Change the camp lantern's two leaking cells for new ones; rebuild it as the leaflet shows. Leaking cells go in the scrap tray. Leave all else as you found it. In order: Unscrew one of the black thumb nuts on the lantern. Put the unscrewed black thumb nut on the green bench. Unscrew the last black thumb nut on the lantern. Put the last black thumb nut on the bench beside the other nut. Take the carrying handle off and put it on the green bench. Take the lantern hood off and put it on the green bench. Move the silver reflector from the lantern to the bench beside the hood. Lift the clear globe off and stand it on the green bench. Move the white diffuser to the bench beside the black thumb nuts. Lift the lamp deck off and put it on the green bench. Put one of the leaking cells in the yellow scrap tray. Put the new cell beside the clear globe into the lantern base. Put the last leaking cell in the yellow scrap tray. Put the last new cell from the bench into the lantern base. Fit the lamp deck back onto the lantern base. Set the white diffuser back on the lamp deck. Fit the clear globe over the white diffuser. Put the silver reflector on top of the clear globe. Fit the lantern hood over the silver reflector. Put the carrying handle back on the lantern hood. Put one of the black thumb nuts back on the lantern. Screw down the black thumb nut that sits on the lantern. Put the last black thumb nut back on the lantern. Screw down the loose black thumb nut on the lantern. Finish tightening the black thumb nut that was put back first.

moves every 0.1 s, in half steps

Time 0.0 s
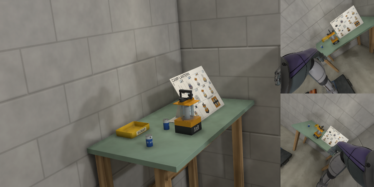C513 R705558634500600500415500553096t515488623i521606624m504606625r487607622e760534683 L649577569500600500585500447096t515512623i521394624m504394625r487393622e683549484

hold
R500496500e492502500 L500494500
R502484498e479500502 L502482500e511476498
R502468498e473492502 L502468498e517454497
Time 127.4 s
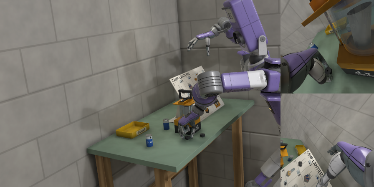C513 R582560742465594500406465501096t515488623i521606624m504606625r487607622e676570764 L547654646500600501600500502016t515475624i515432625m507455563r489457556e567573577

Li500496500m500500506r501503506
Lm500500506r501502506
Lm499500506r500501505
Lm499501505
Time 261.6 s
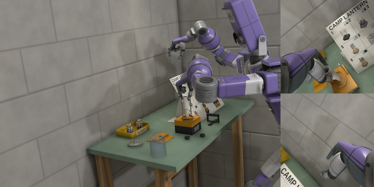C513 R547562746468594512412466532028t516517624i515577626m506544574r490540566e626576770 L551611676500600500581500442013t515472624i515433625m506455562r490457555e565581588

L502502500
L504508501502500500500
L502518500
L500528500
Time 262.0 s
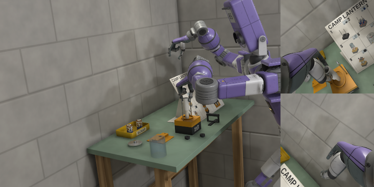C513 R547562746468594512412466532028t516517624i515577626m506544574r490540566e626576770 L552614676500600501581501442013t515472624i515433625m506455562r490457555e565582587

L500546500e501520494
L500558500
L500548500
L500532500
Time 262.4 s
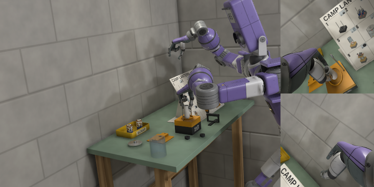C513 R547562746468594512412466532028t516517624i515577626m506544574r490540566e626576770 L552624676500600501581501442013t515472624i515433625m506455562r490457555e565587586

L500516500
hold
Li502510497
L500502500t501489498i502511497
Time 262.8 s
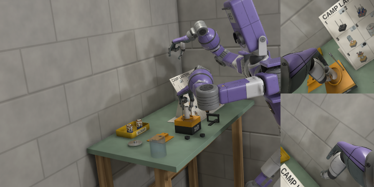C513 R547562746468594512412466532028t516517624i515577626m506544574r490540566e626576770 L552625676500600501581501442013t515472624i515434625m506455562r490457555e566589586

Lt501487497i502513497
Lt500489497i501510497
Lt500491498i501509498
Lt500497499i500503499
Lt500501500i501500500
Lt500501500i500499500
Lt500502500i500498500
Lt500502500i500498500
Lt500506500i500495500m500500502r500501502
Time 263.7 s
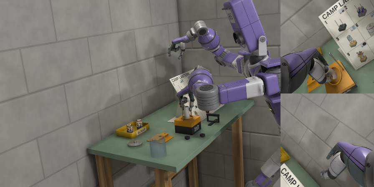C513 R547562746468594512412466532028t516517624i515577626m506544574r490540566e626576770 L552625676500600501581501442017t515475624i515431625m506455562r490457555e566589586

Lm500501506r500501505
Lm500502507r500502507
Lm500501507r500502506
Lm500500505r500501505
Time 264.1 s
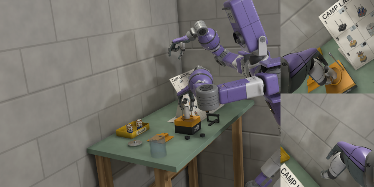C513 R547562746468594512412466532028t516517624i515577626m506544574r490540566e626576770 L552625676500600501581501442023t515480624i515427625m506457570r490460562e566589586

Lm500499504
L500496500r500500502
L500480500
L500460500t501503500i500497500r500500501
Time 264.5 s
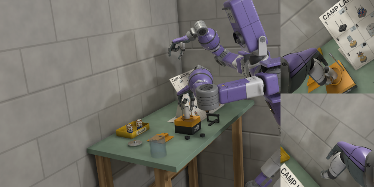C513 R547562746468594512412466532028t516517624i515577626m506544574r490540566e626576770 L552624676500600501581501442024t515480624i515426625m506456574r490460565e565588586

L500432500t501509500i500491500
L500410500t500514500i500486500e497444505
L497400495t500517500i500484500e499438504
L492398488t500517500i500483500e502442498
